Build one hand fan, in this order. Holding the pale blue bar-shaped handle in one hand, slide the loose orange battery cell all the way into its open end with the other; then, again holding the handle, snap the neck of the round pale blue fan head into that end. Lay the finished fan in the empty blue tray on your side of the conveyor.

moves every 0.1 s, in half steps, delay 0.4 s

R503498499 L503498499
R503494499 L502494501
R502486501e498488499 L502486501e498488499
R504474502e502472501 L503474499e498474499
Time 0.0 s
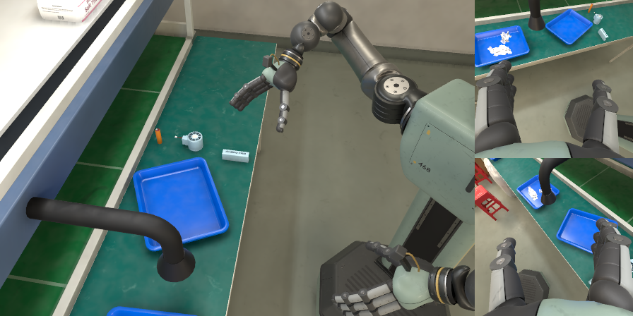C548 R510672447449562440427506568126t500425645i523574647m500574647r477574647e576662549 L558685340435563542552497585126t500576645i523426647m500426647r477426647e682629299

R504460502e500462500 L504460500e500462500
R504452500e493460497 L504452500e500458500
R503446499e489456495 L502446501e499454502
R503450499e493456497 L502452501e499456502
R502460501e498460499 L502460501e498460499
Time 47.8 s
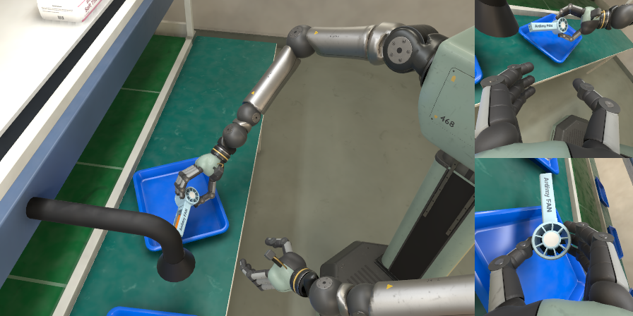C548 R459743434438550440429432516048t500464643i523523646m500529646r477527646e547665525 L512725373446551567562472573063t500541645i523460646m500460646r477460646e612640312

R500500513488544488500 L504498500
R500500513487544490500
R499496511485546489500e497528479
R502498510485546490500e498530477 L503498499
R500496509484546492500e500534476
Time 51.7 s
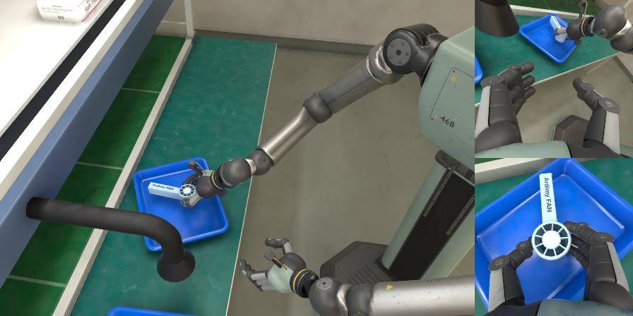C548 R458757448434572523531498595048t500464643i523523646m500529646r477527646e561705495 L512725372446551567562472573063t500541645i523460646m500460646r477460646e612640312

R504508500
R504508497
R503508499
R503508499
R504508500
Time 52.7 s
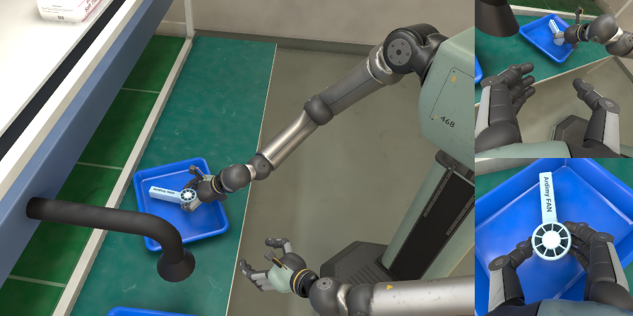C548 R458763448434572523531499595048t500464643i523523646m500529646r477527646e562706493 L512725372446551567562472573063t500541645i523460646m500460646r477460646e612640312

hold
hold
Rt500529492i500484495m500483496r500483496
R503496499t500505500i500497500m500497500r500497500
Rt500499500i500501500m500501500r500501500
R504496500
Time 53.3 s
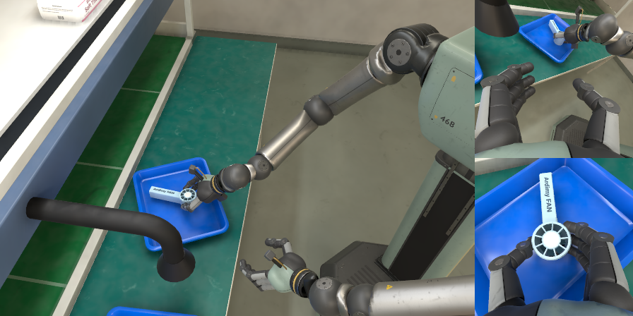C548 R458763448434572523531498595048t500464643i523523646m500529646r477527646e562706493 L512725372446551567562472573063t500541645i523460646m500460646r477460646e612640312

Rt500500499i500500499r500501499
R504496500i500500499m500501500
R508488497t500497500i500503500m500504500r500504500
R516476494t500493501i500511500m500510500r500512500
R523462493t500488501i500520499m500512500r500517500
R530450492t500487501i500520500m500513500r500515500
R538436489i500515500m500510500r500511500
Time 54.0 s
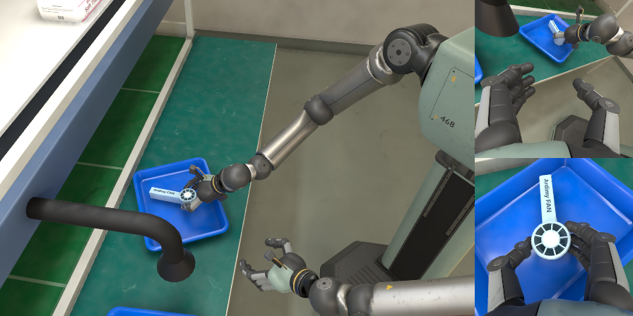C548 R458763448434572523531498595053t500461643i523525647m500531647r477530646e562706493 L512725372446551567562472573063t500541645i523460646m500460646r477460646e612640312

R542426487r500505500
R541426488t500499500
R536432489t500501500
R529444490t500502500
R523456493t500502500
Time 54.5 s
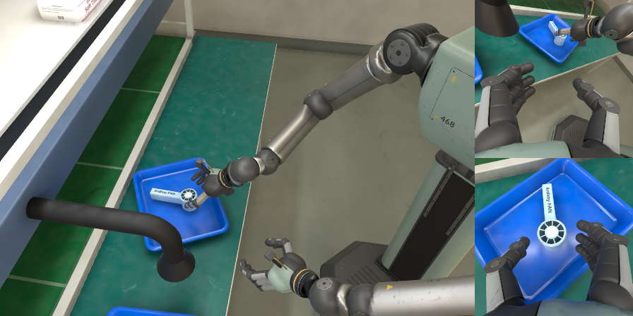C548 R464752445434572522531499595079t500449645i523546647m500546647r477547647e562704499 L512725372446551567562472573063t500541645i523460646m500460646r477460646e612640312

R515476496
hold
R503498499
hold
hold
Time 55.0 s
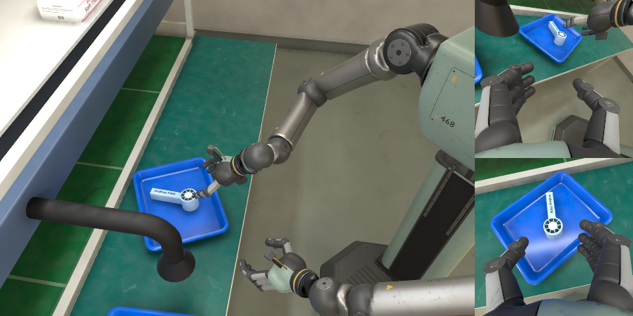C548 R472736443434572522531499595083t500448645i523549647m500548647r477549647e557698505 L512725372446551567562472573063t500541645i523460646m500460646r477460646e612640312

hold
hold
hold
hold
hold
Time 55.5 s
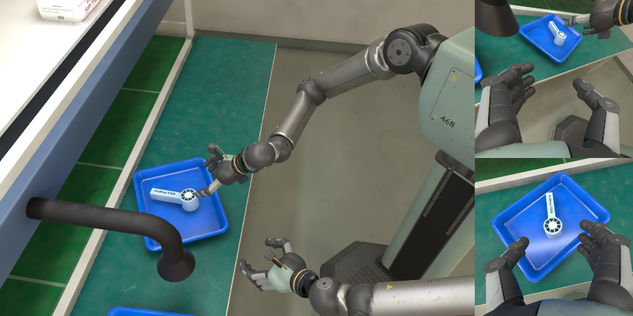C548 R473735442434572523531498595082t500449645i523549647m500548647r477549647e556697505 L512725372446551567562472573063t500541645i523460646m500460646r477460646e612640312

hold
hold
hold
hold
hold
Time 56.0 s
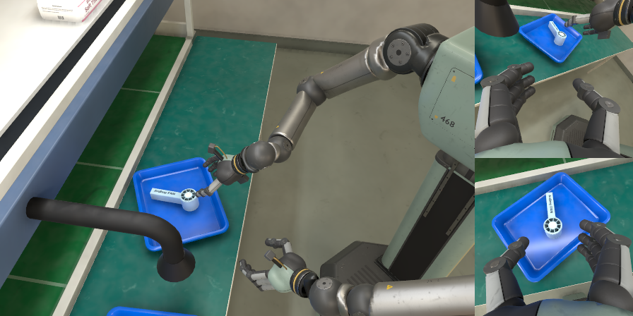C548 R473735442434572523531498595082t500449645i523549647m500548647r477549647e556697505 L512725372446551567562472573063t500541645i523460646m500460646r477460646e612640312

done
